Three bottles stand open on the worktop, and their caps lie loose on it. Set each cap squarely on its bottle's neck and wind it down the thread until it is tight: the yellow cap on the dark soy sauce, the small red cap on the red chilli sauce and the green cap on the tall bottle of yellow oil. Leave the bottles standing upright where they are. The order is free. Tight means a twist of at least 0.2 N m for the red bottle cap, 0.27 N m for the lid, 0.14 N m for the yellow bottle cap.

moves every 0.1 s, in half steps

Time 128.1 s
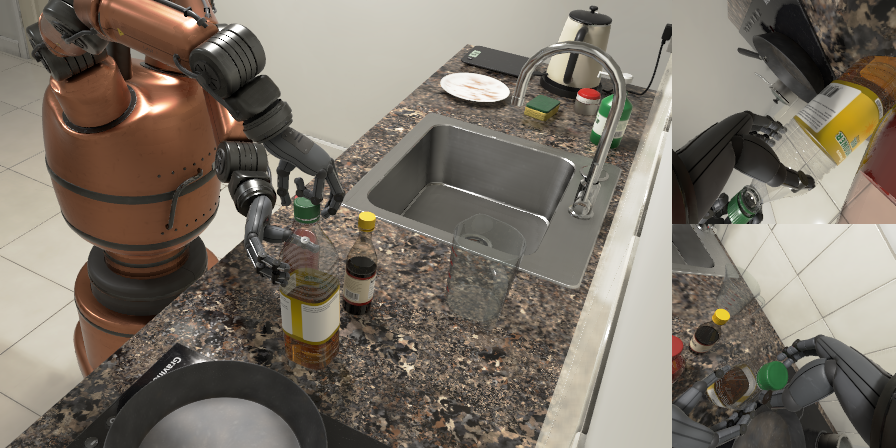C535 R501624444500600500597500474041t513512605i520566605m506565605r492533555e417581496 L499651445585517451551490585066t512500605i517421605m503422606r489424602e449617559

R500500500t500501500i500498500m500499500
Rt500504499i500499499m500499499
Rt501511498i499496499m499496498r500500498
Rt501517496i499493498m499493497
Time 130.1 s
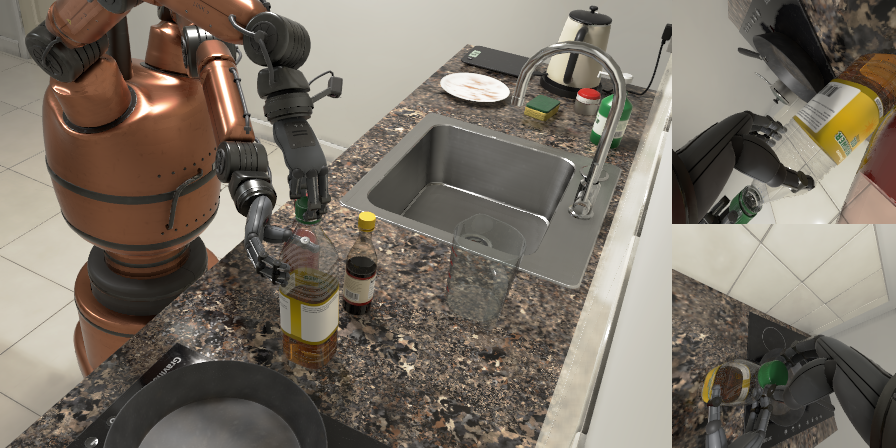C535 R501625444500600500539500408029t512519604i520561605m505560605r491536547e427571511 L499651445585517451551490585066t512500605i517421605m502422606r489424603e449617559

Rt504520494i499488497m500489496
Rt503522494i498486497m500488496
R501496502500496500500t502518496i499489498m500490497
R500496502500480500500t501506499i499496499m500497499
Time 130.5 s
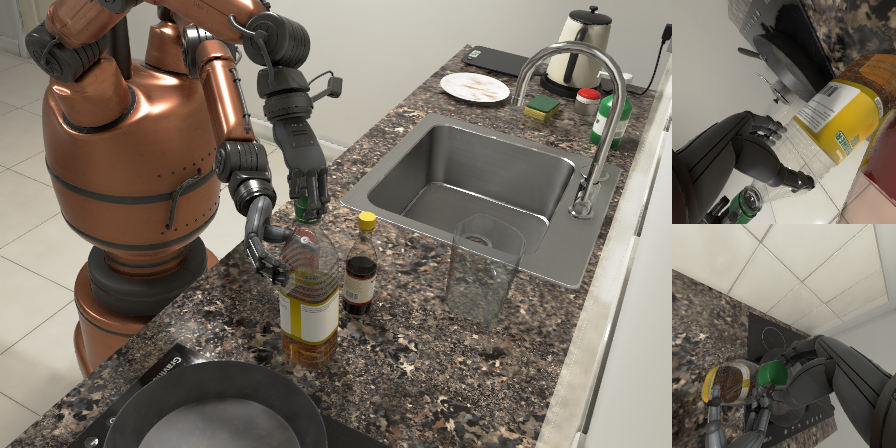C535 R501625444500600500540500408029t513518604i520561605m505560606r491536547e427571511 L499651445585517451551490585066t512500605i517421605m502422606r489424603e449617559

R500496500500464500500t500499500i500501500m500501500
R498496500500472500500t500497500i500503500m500503500
Rt499496500i500505500m500505500
R501498504500494500500t499489499i500512499m500512499r500499504
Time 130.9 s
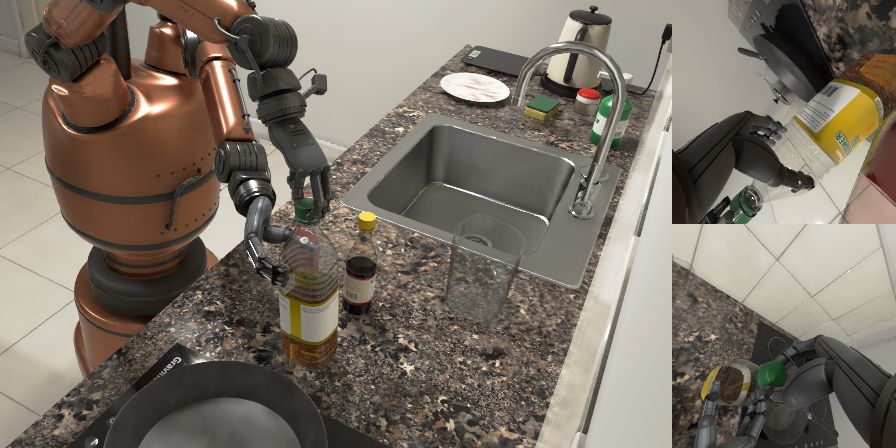C535 R501624444500600500555500417036t513515605i520564606m505563606r491536547e423570509 L499651445585517451551490585066t512500605i517421605m502422606r489424603e449618559

R500502502500486500500t500491500i500508500m500509500r500497505
R498504500501454502500t500494500i500504500m500505500r500498506
R498502500501420502500t500499500i500499500r500499505
R497500497500432500500r500500504
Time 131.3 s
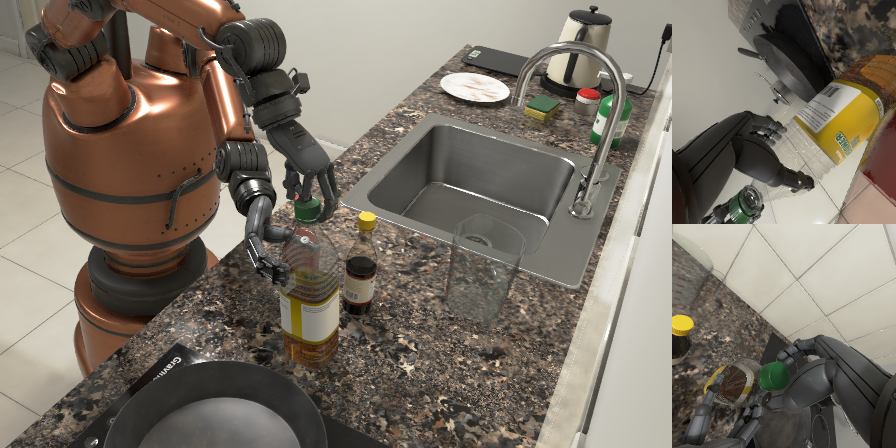C535 R501624445499600500579501439052t513507604i520571605m505571606r491534553e419573503 L499651445585517451551490585066t512500605i517421605m502422606r489424603e449618559

R497498497499470498500t500501500
hold
hold
R500502502
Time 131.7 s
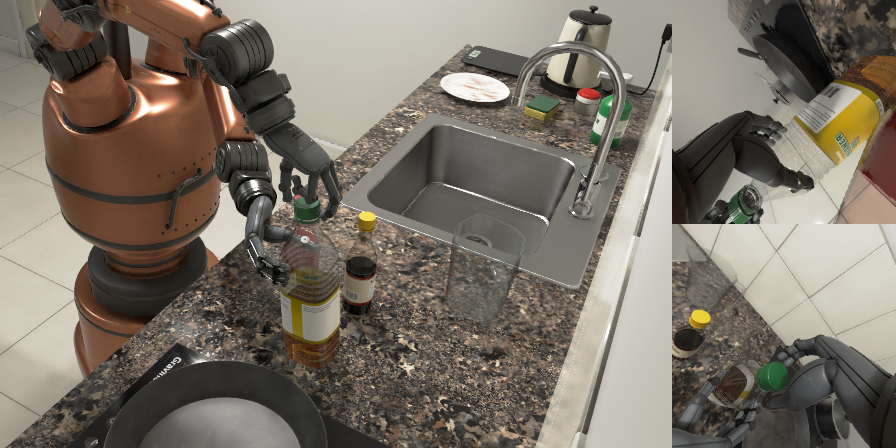C535 R501624444500600500587499450050t513508604i520571605m505571606r491534555e417574500 L499651445585517451551490585066t511500605i517421605m503422606r489424603e449618559

R498502501t500506500i500494500m500494500
Rt500512500i500488500m500488500
Rt500512500i500488500m500487500
Rt500501500i500499500m500499499
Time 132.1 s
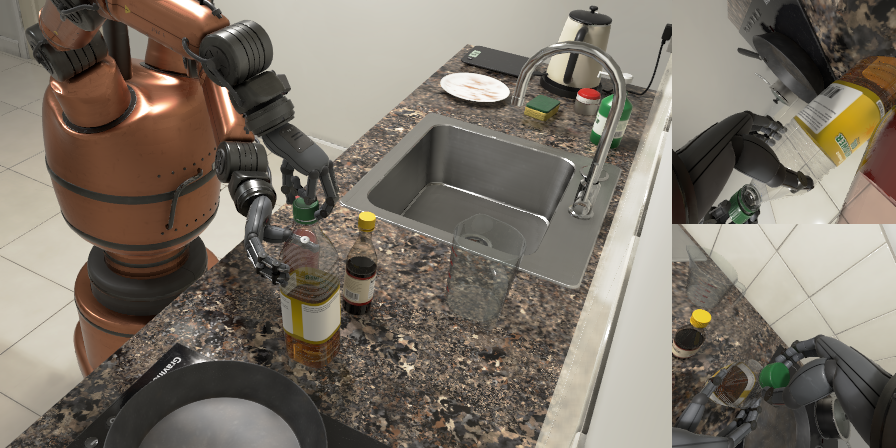C535 R501624445500600500587500450033t513516605i520561605m505562606r491534555e416574501 L499651445585517451551490585066t511500605i517421605m503421606r489424603e449618558

Rt500504499i499500499m500498498r500500499 Lt503474499r500504500
Rt501512497i499497499m500495497r500500497
Rt501516497i499493499m500492498
Rt501514497
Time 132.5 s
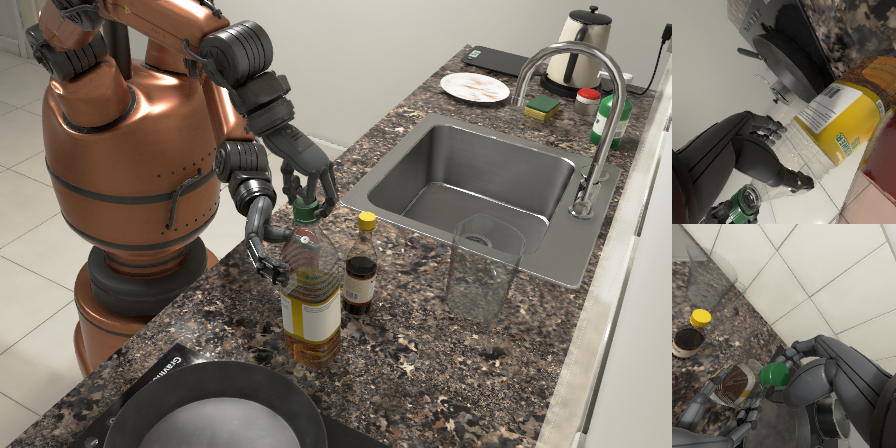C535 R501624445500600500587500450031t513518604i520561605m506562605r491534553e416574500 L499651445585517451551490585066t511500605i517421605m503422606r489424603e449618559

Rt501515497i499492499m499490498r500500498
Rr500500498
Rr500500498
Rt501512498i500494499m500493498
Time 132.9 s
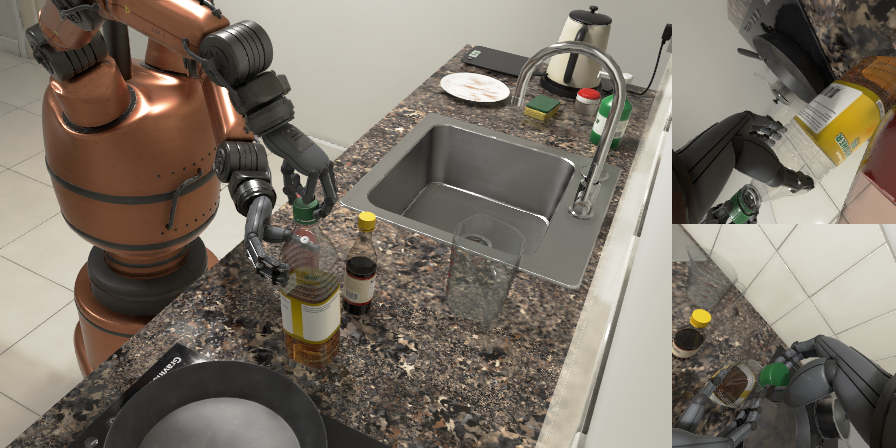C535 R501624445500600500587500450030t513518604i520560605m505561605r491534550e416574500 L499651445585517451551490585066t511500605i517421605m503422606r489424603e449617558

Rt500504499i500498499m500498499r500500501
R498496500t500499500i500502500m500501500
R500498500t500497500i500504500m500503500
Rm500503500 Lt504474499
R498498500
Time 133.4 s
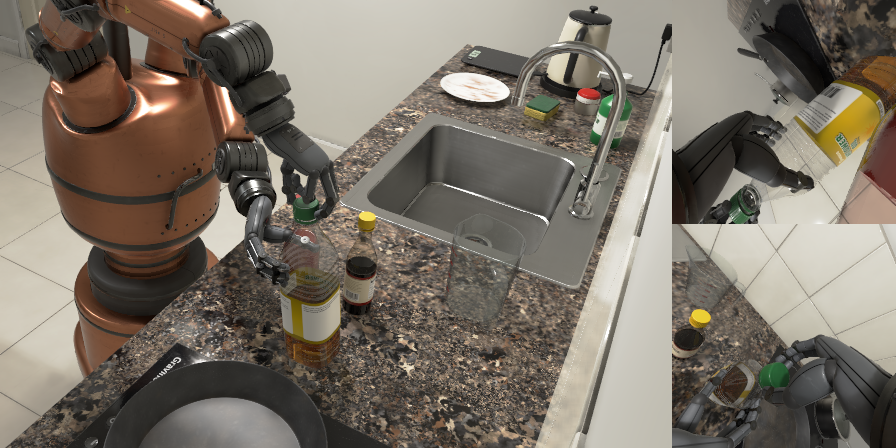C535 R501624444500600500587500450035t513515604i520562605m505563605r491534552e416574500 L499651445585517451551490585066t511500605i517421605m503422606r489424603e449617559

R497498497t500506500i500496500m501495500r500500504
Rt500505500m501495500
R500502500t500502500m500495500
R500500500i500499500m500499500
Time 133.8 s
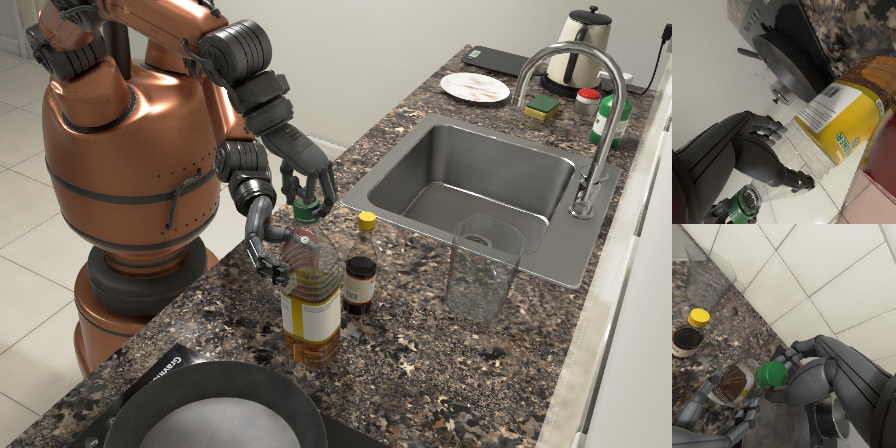C535 R501624444500600500587500450032t513517605i520562605m506561605r491534555e416574500 L499651445585517451551490585066t512500605i517421605m503422606r489424603e449617559

Rt501518496i499492499m500493498r500500499
Rt503534488i498484496m499486495r500500497
R500500500500504500500t505543479i497478493m499480491
R500500502502532500500
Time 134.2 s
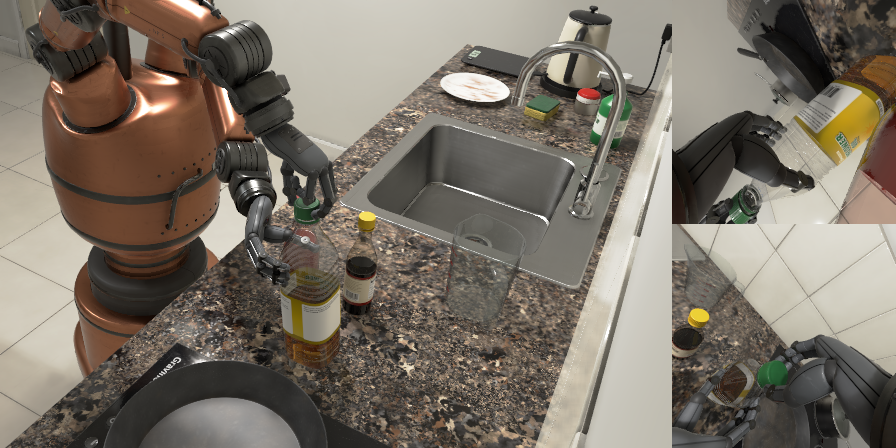C535 R501624444500600500586499449028t512519604i520561605m505560605r491534553e416574500 L499651445585517451551490585066t512500605i517421605m503422606r489424603e449617559

R500500502502560500500t506541479i497476491m500479490r500500498e523476532
R500500502500564500500t506540480i498476492r500500498
R500498500500554500500t505536483i498479493m500481492r500500498
R500498500500550500500t504532487i498482495m499484494r500500498
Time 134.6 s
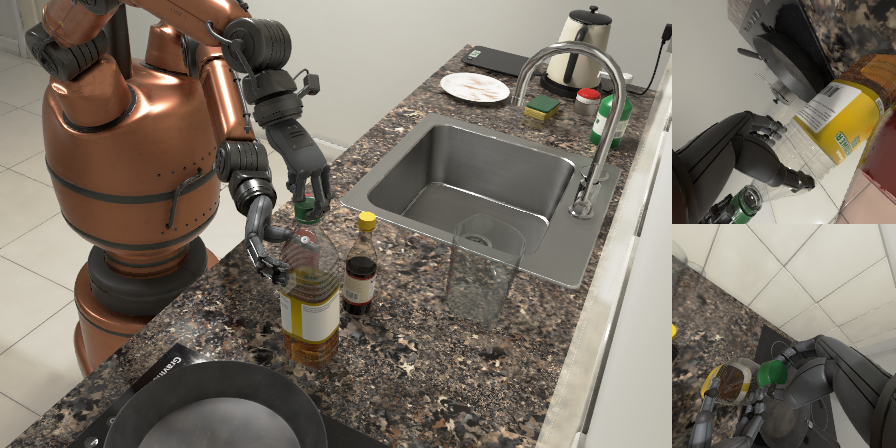C535 R501624444500600500562500421028t512520604i521561605m506560605r491534551e422570507 L499651445585517451551490585066t512500605i517421605m503422606r489424603e449617559

R500498500500544500500t504528490i497485496m499486495r500501498
R500498502500528500500t504524492i497487497m499488496r500501498
Rt504521493i497488497m499489496r500501498
Rt504519495i497489498r500501498
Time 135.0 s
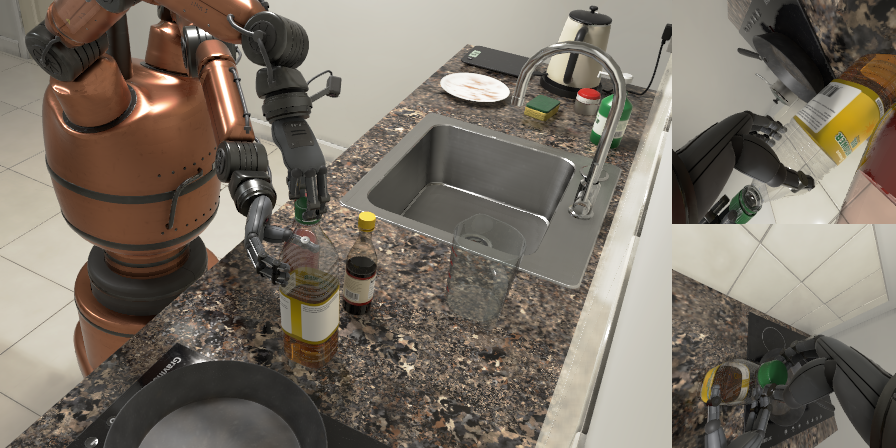C535 R501624444500600500539500408028t512520604i521561605m505560605r491535549e426570511 L499651445585517451551490585066t512500605i517421605m503422606r489424603e449617558

Rt503518495m500490496
R500498500500496500500t502515497i499491498m500492498
R500498500500474500500t500506499i500497499m500498499r500500501
R498498500500454500500t499500500i500501500m500501500
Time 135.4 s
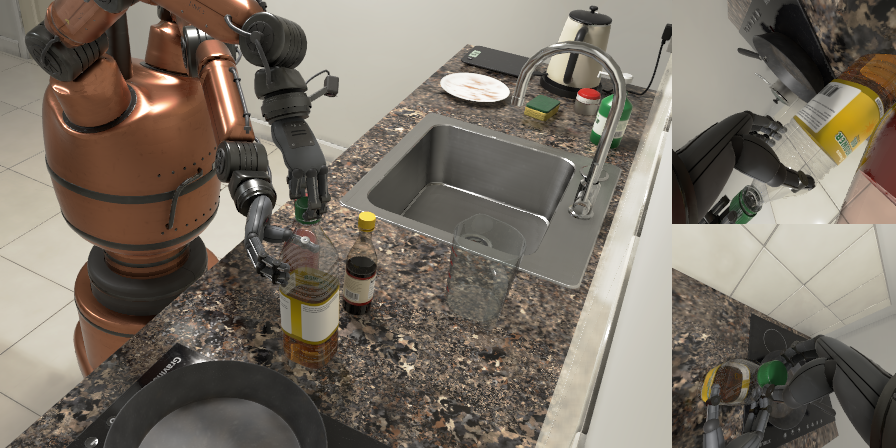C535 R501624444500600500546500411030t514518605i520562606m505560605r491536547e425570510 L499651445585517451551490585066t512500605i517421605m503422606r489424603e449617559

R496498499500464500500t499498499i500503500m500504500
R498498500500484500500t499496499i500505500m500505500
R501500502500490500500t499488500i500512500m500512500r500499503
R501500502500484500500t499490500i500508500m500508500r500498505
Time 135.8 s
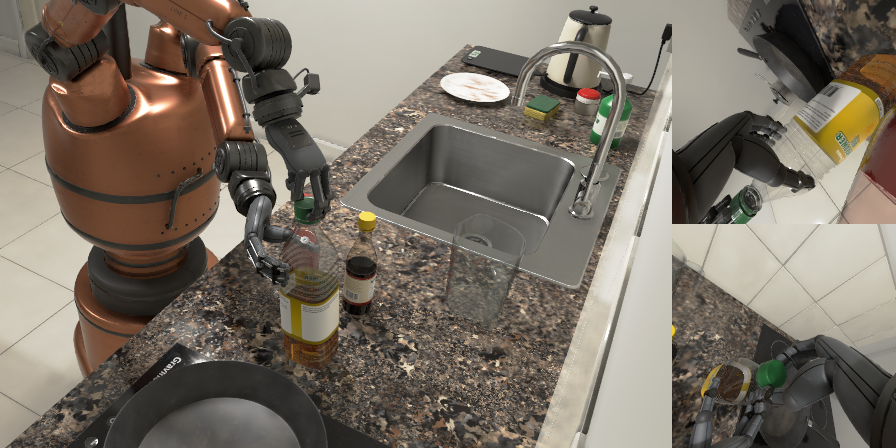C535 R501624444500600500562500422041t513513604i520568606m505566605r491535549e421570507 L499651445585517451551490585066t512500605i517421605m503422606r489424603e449617558

R500502500500454502500t500494501i500503500m501505500r500499505
R499500498500430502500t500499500r500499504
R499500498500446500500r500500503
Rt500501500
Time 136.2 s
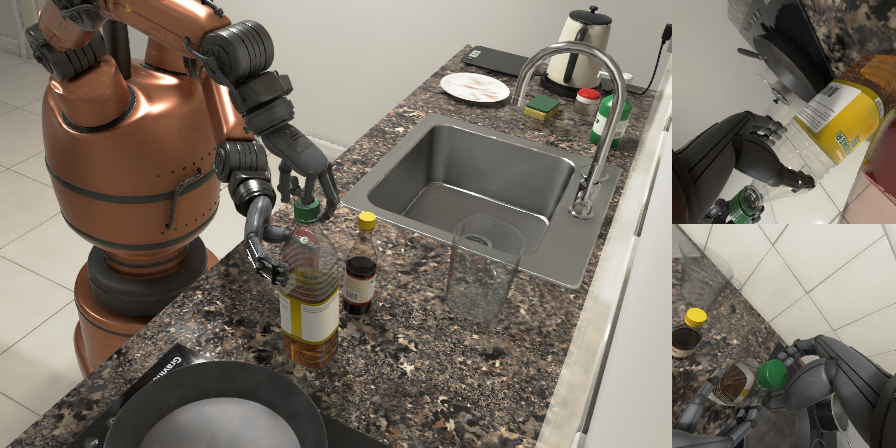C535 R501624444500600500585500447051t512507605i520571606m505571605r491534554e416574500 L499651445585517451551490585066t512500605i517421605m503422606r489424603e449617559

hold
hold
hold
R500500502t500506500i500495500m500494500
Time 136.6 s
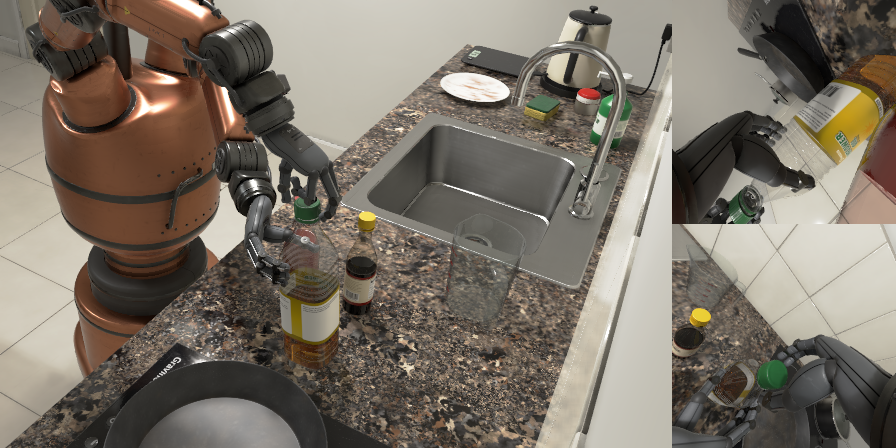C535 R501624444500600500587500450050t512508605i520571606m506571605r491534555e416574500 L499651445585517451551490585066t513500605i517421605m503422606r489424603e449617559

Rt500512500i500489500m500488500 Lt501474499i500515501
Ri500489500m500488500
Rt500501500i500497500m500498500
Rt501505499i499497499m500498499r500500499
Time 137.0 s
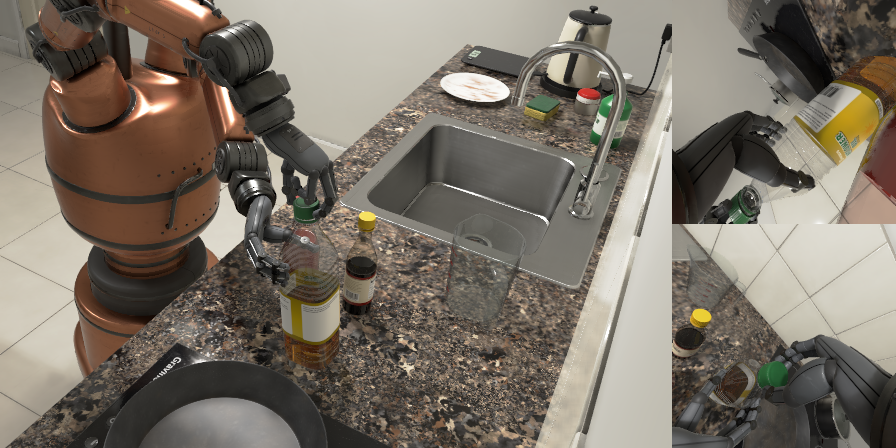C535 R501624444500600500587500450033t512516605i520562606m506561606r491534555e416574500 L499651445585517451551490585066t512500605i517421606m503422606r489424603e449617558

Rt501512498i499495499m500495498r500500497
Rt501517496i499492498m499492497
hold
Rt501517496i499490498m500491498r500500498
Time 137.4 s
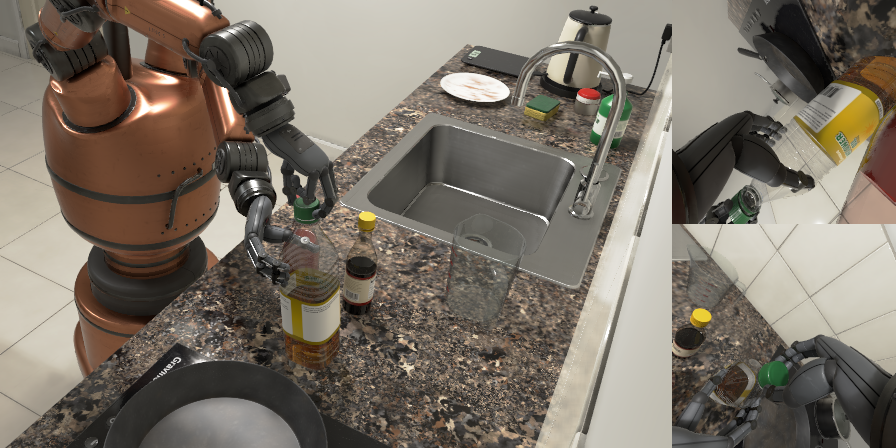C535 R501624444500600500587500450030t512518604i520561605m505561605r491534553e416574500 L499651445585517451551490585066t512500605i517421606m503422606r489424603e449618559

Rr500500498
Rr500500498
R500498500500506500500t502521494i499489497m500489496r500500498
R500498500500532500500t504534487i498482495m499483494r500501498
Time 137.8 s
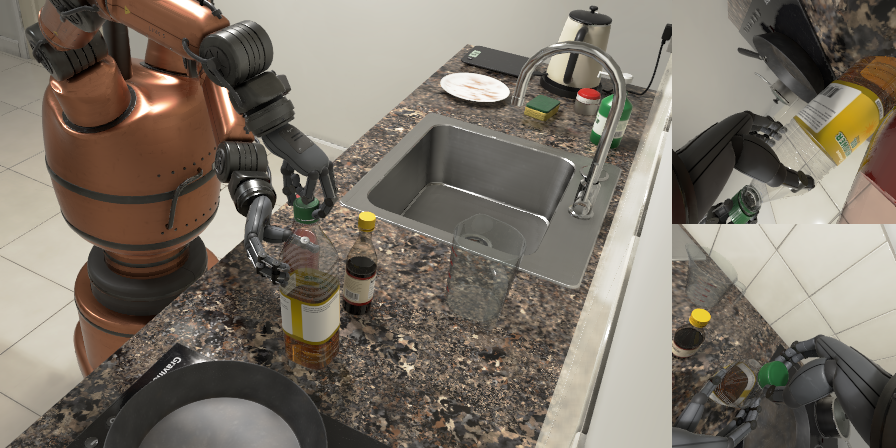C535 R501624444500600500586500449030t512518604i520560605m506560605r491534550e416574500 L499651445585517451551490585066t512500605i517421606m503422606r489424603e449617559

R500498502500560500500t505541481i497478493m499479491r500501498
R501498504500564498500t506541480r500501498
R500498502500554498500t507541479i497478492m499478490
R498496500500550500500t507538482i497479493m499479491r500501499
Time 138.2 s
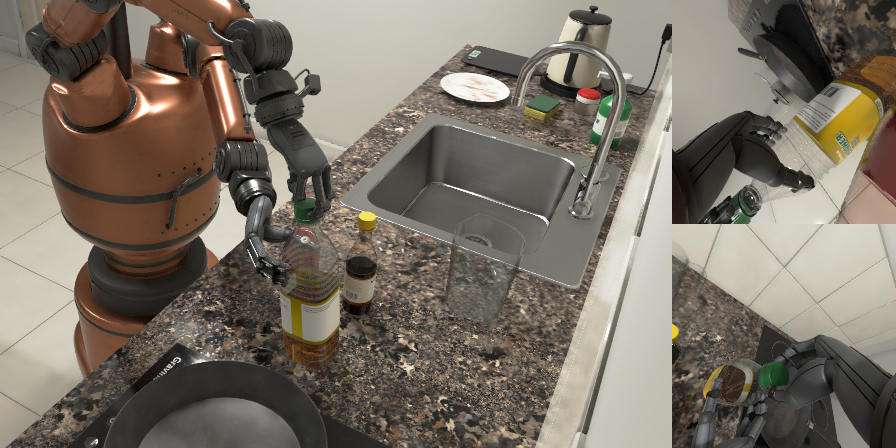C535 R501625445500600500562500421028t510519604i521559605m505560605r491535548e422569508 L499651445585517451551490585066t512500605i517421606m503422606r489424603e449617559

R498496500500544500500t508533487i497482495m499482493r500501499
R500496502500528500500t509528490i497485496m500484494
Rt510524493i497488497m500486496
Rt510519495i497490497m500488496
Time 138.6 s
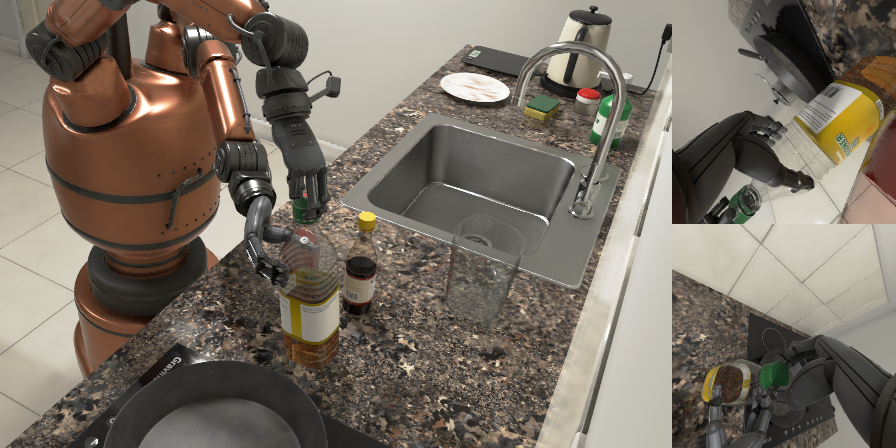C535 R501625444500600500540499408028t507519604i521559605m505561606r491536547e426570511 L499651445585517450552490585066t511500605i517421606m503422606r489424603e449617559

Rt511515496i497492498m500490497
R500498502500506500500t511513497i498493498m499491497
R501498502500522500500m499490497
R500498502502540500500t510520495i498490498m499488496
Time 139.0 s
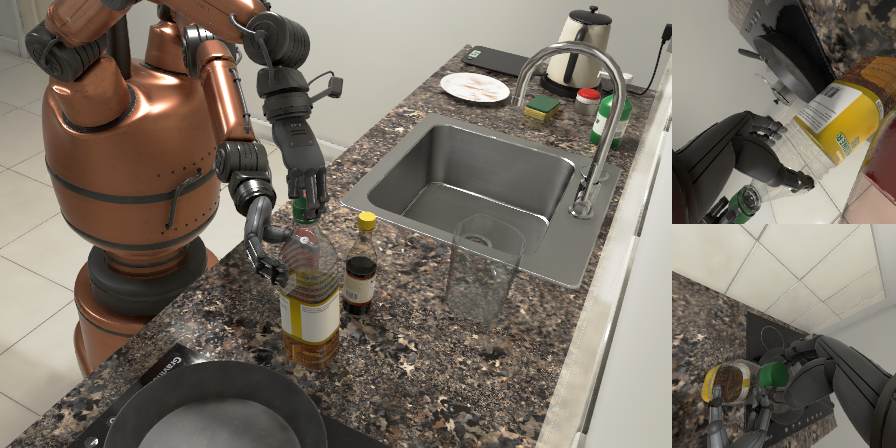C535 R501625444500600499534499406029t509518604i521560605m505561606r491536547e428570512 L499651445585517450552490585066t512500605i517421606m503422606r489424603e449618559

R499496504502548500500t511529490i497485496m499483494
R499496504500546500500t512536485i496481494m499480491
R499496504500530500500
Rt515534486i497482494
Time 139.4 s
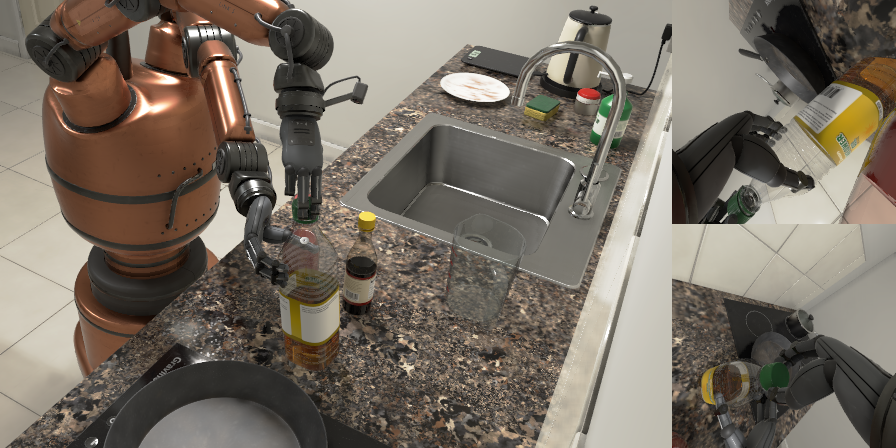C535 R501625444500600500506500400028t506519604i520559605m505561606r491536547e435575515 L499651445585518450552490585066t512500605i517421606m503422606r489424603e449618559

Rt517532487i497483495m499481492
Rt517529490i498486496m499484494
R500496502500498500500t514521494i498490497m499489496
R500496502500474500500t505507499i499496499m500496499
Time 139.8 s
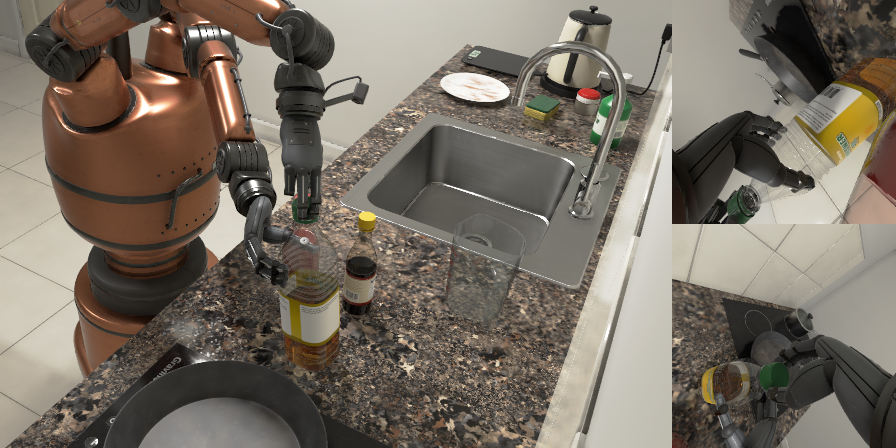C535 R501625444500600500507500400028t507519604i521559605m506561606r491536547e435575515 L499651445585518450552490585066t512500605i517421606m503422606r489424603e449618559

R498496501500454502500t499499500i500501500m500501500
R496496501500466502500t498497500i500503500m500503500
R498496500502488500500t498496499i500505500m500505500
R502498500502494500500t502488499i499513499m500513499r500499504
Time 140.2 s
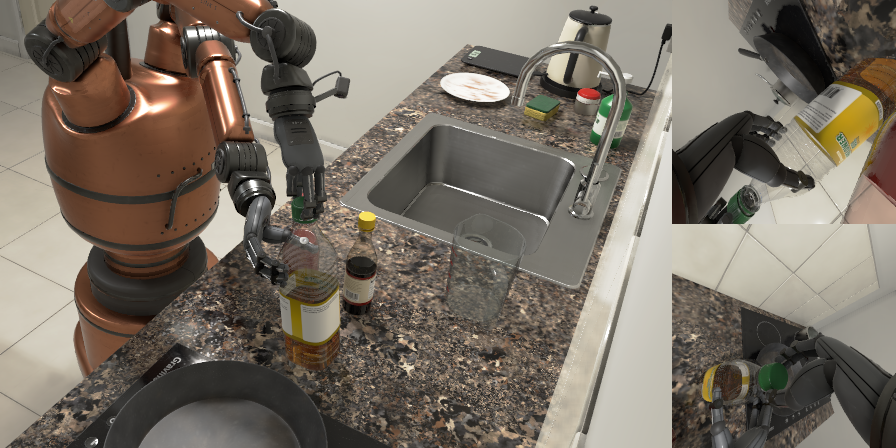C535 R501624444500600500529500404035t506515604i521562605m506564606r491536547e429571513 L499651445585517450552490585066t512500605i517421606m502422606r489424603e449618559

R501502502500484500500t506488500i499509500m500508500r500498505
R500502500500452500500t506493501i499505500m500504500r500498506e459490474
R498500500501422502500t504500501r500499504
R497498497500412500500r500500503
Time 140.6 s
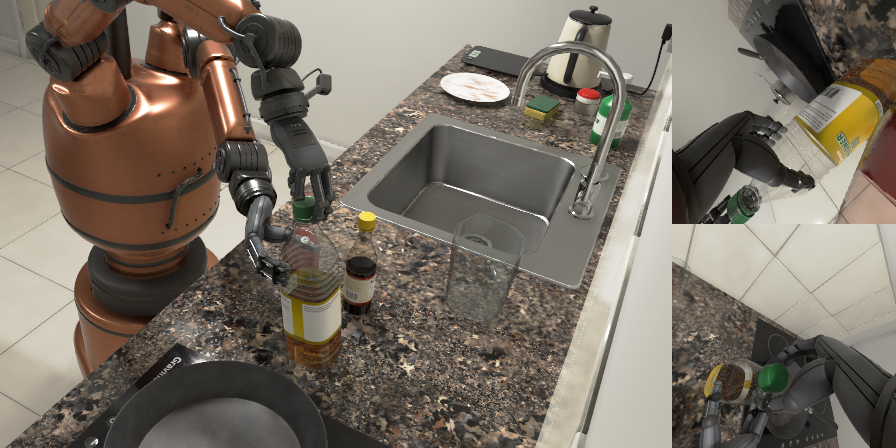C535 R501624445499600500559501419053t512506604i520571605m506571606r491534553e422570508 L499651445585517451551490585066t512500605i517421606m502422606r489424603e449618559

R498500500500422500500r500500502
R500500500500452500500
R502500500500482500500
hold
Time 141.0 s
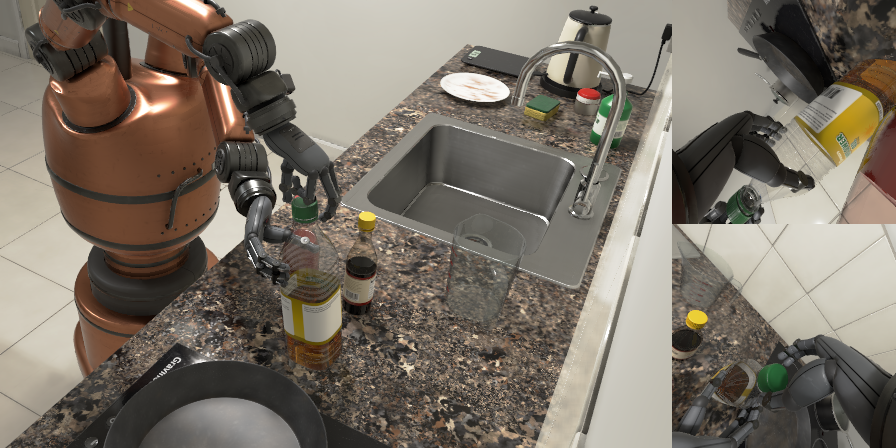C535 R501624444500600500584500446051t512507605i520571605m506571606r491534555e417573501 L499651445585517451551490585066t512500605i517421606m502422606r489424603e449617559

hold
R498498500500500500500
hold
R495500503 Lt500474499m501507499r502504500
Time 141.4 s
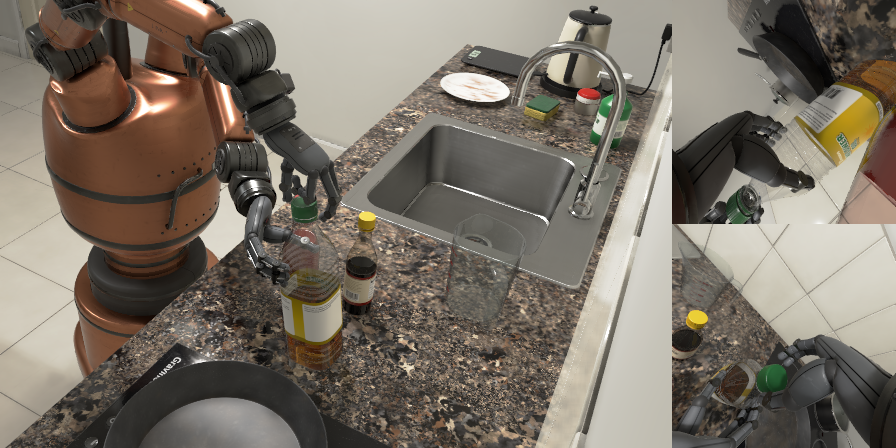C535 R501624444500600500584500446051t512508605i520571605m506571606r491534555e417574501 L499651445585517451551490585066t512500605i517421606m502422606r489424603e449617559

R492500506
R491500504t500511500i500488500m500488500
hold
Rt500511500i500488500m500488500
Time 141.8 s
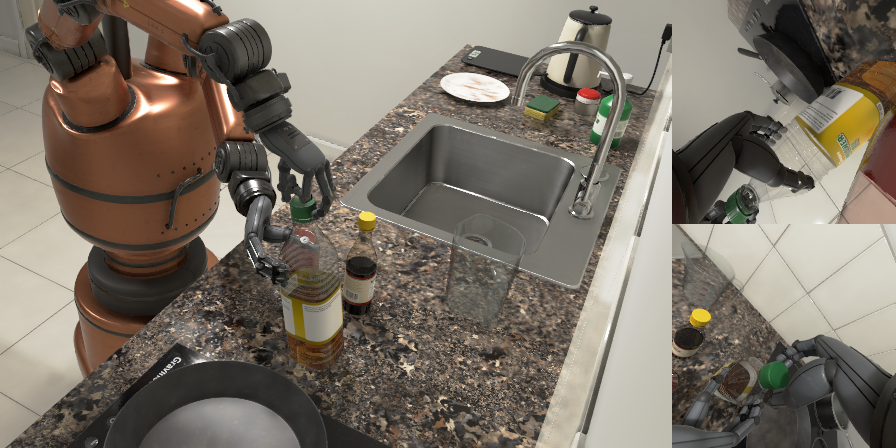C535 R500624445500600500584500446036t512514605i520562605m506563606r491534555e415572501 L499651445585517451551490585066t512500605i518421606m503422605r490424603e449617559

Rt500504500m500499500
R500498502t501503499i500499500m500497499
Rt501510498i499496499m500495498r500500499
Rt501517496i499493498m499491497r500500497
